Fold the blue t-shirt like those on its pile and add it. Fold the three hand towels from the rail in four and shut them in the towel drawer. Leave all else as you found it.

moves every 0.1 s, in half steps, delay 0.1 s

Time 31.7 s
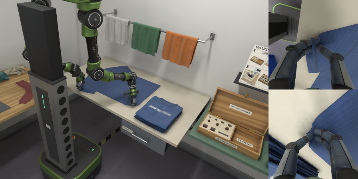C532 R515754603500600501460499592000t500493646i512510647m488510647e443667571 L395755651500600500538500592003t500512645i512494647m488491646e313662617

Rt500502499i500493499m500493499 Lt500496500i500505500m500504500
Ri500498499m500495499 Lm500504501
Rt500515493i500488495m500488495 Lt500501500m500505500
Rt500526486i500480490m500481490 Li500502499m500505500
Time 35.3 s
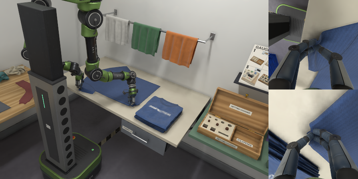C532 R513751601500600500459500591000t500494646i512508647m488508648e440667568 L394751649499600498537502593000t500509645i512498646m488497646e310661617

R487484478 L486482480495498503500
R486486480500498500500 L487484481495500503500
L489488485496500505500
R494494492
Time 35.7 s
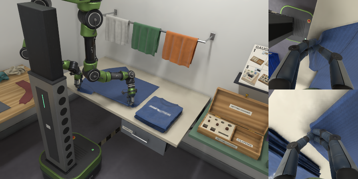C532 R511749598500600500459500591000t500494646i512508647m488508648e437667566 L392748646497600495537506593000t500509645i512498646m488497646e308660618

hold
hold
hold
hold
R490500487 L492500488496498502500
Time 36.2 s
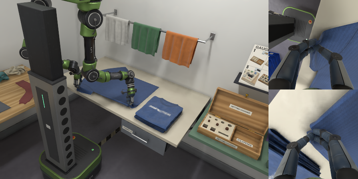C532 R510748597500600500458500591000t500494646i512508647m488508648e436667565 L391748645496600494537507593000t500509645i512498646m488497646e307660618

R482500474500498500500 L484500476495496503500
R478500465 L478500468492496506500
R475500462500496500500 L475500462491496508500
R473500461500496500500 L475498462491496508500
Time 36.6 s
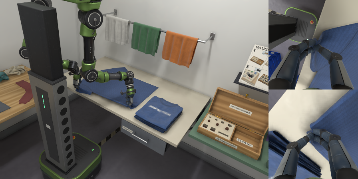C532 R509748594500600500458500591000t500494646i512508647m488508648e433667563 L389748642494599492535510593000t500509645i512498646m488497646e306659619

R473502461500496500500 L475500462489496509500
R473502461500496500500 L475500462489496509500
R473502461500496500500 L475500462489496509500
R475500462500496500500 L472500462489496509500
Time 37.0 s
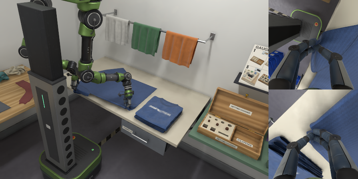C532 R504748588500600500456500590000t500494646i512508647m488508648e427666560 L385748636490599486532516593000t500509645i512498646m488497646e305659622

R473502461500496500500 L473500461491496508500
R473500461498496499500 L475500462489496506500
R473502461498496499500 L475500462489496506500
R473500461498496499500 L475500462488496508500
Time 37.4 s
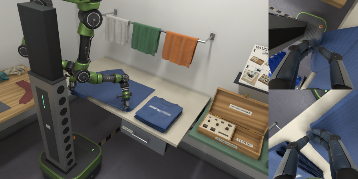C532 R500749582500600500454500589000t500494646i512508647m488508648e421665557 L381748630486597481530523593000t500509645i512498646m488497646e303658624

R475502462500496500500 L475500462489496509500
R473502461500496500500 L475500462489496509500
R475500462500496500500 L475500462489496509500
R475500462500496500500 L475500462489496509500
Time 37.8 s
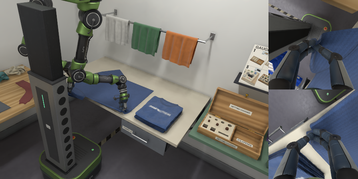C532 R496749576500600500452500588000t500494646i512508647m488508648e415664555 L377748624482595475526529592000t500509645i512498646m488497646e302657627

R482500472 L475500465491496508500
L482500474
hold
hold
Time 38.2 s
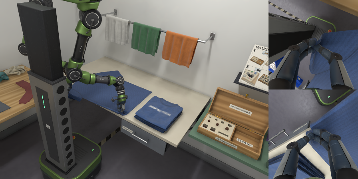C532 R493749572500600500450500587000t500494646i512508647m488508648e410662555 L373748618479593470523535591000t500509645i512498646m488497646e302657630

L498498499499500502500
hold
R498500499
hold
